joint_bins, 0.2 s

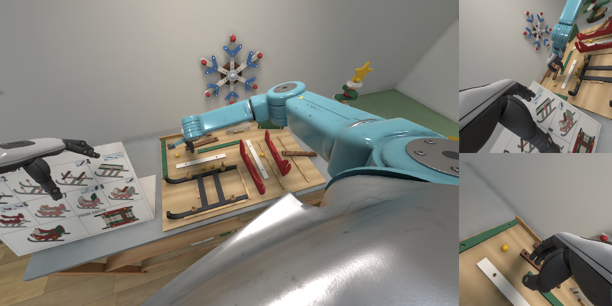R joints 76 30 -98 86 36 -62 87, 569 -155 97, 1 4 -100, 98 -19 0, 32, tips 15 23 124, 24 71 125, 7 71 126. L joints 96 53 -90 112 82 -55 16, 479 157 295, 0 -1 -100, -70 71 0, 96, tips 15 12 123, 21 -106 124, 4 -106 125. Torso joints 395. Base. Head -35 52. Camera 103 -43 624, 51 -35 -79, -57 -82 0

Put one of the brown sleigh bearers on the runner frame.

125 113 129 80 140 150 103 85 128 128 128 128 128 128 128 128 128 128 128 128 129 128 128 128 255 128 128 128 128 128 128 128 128 128 128 128 128 128 128 128
